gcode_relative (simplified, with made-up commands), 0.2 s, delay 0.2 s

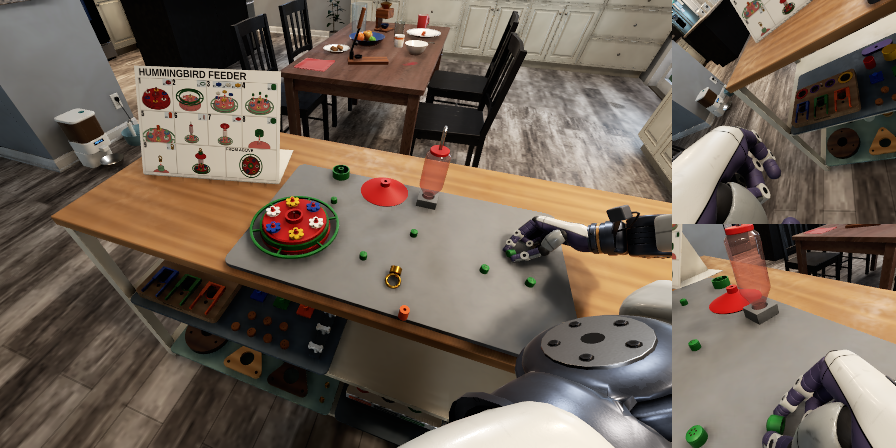R 290 -620 27, 27 65 -71, 92 -38 0, 4, tips 16 33 125, 16 60 126, 7 44 65, -10 42 58, -22 41 53. L 450 340 76, 8 -4 -100, -90 42 -9, 23, tips 17 -20 106, 16 -73 108, 6 -44 74, -10 -40 66, -21 -39 59. Base. Head -33 44. Camera 119 -45 546, 61 -39 -69, -54 -84 0

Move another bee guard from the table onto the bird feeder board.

T1 G91 G1 X0.0 Y0.0 Z0.0 A0.0 B0.0 C0.0 S12.0
T1 M100 (thumb) -0.5 -5.8 0.3
T1 M100 (index) -0.6 6.5 0.1
T1 M100 (middle) 0.0 0.0 1.2
T2 G91 G1 X0.0 Y0.0 Z0.0 A0.0 B0.0 C0.0 S23.3
